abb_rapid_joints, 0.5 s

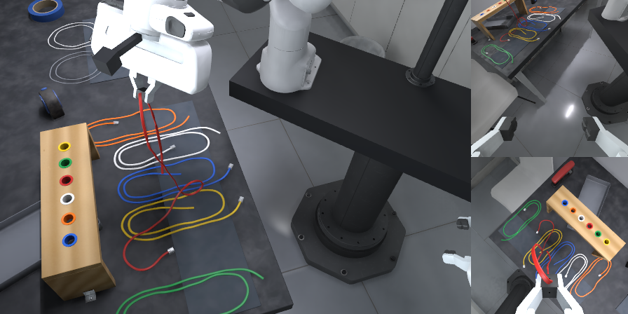R joints -35 -13 34 131 15 33 -13, 628 -356 1127, 45 2 -89, 5 -100 0, 0. L joints 15 0 -7 147 77 55 27, 479 186 934, 4 -81 -59, -98 9 -19, 80. Camera 959 20 1579, -52 -32 -79, -53 85 1
T_ROB_R: MoveAbsJ [-35.1,-12.5,34.3,131.0,15.1,33.1,-13.3], vmax, fine, tool0;
T_ROB_R: g_MoveTo 0.0;
T_ROB_L: MoveAbsJ [14.9,0.1,-7.1,147.3,76.5,55.0,26.6], vmax, fine, tool0;
T_ROB_L: g_MoveTo 80.0;

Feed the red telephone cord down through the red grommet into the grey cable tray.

T_ROB_R: MoveAbsJ [-35.7,-7.0,27.0,122.4,17.7,38.9,-28.9], vmax, fine, tool0;
